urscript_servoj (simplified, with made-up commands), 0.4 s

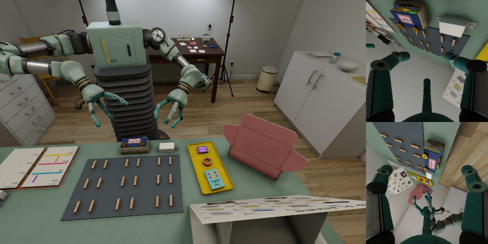R joints 99 44 -107 134 62 -56 -24, 466 -50 171, 47 53 -71, -82 56 -12, 142, tips 0 -82 146, 71 41 146, -71 41 146. L joints 34 42 -20 117 93 -87 -5, 544 177 158, 52 -60 -60, -7 67 -74, 80, tips 0 48 146, 41 -24 147, -42 -24 147. Torso joints 347. Base. Camera 1114 117 627, -75 18 -64, 23 97 1
right: servoj([1.7223, 0.7611, -1.8723, 2.3458, 1.0827, -0.9747, -0.4260])
right: rq_move(0)
right: set_thumb([0.000, -0.082, 0.146])
right: set_index([0.071, 0.041, 0.146])
right: set_middle([-0.071, 0.041, 0.146])
left: servoj([0.6018, 0.7272, -0.3508, 2.0345, 1.6296, -1.5165, -0.0855])
left: rq_move(112)
left: set_thumb([0.000, 0.048, 0.146])
left: set_index([0.041, -0.024, 0.147])
left: set_middle([-0.042, -0.024, 0.147])
set_torso([0.347])
set_base([0.000, 0.000, 0.0000])

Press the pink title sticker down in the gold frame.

halt
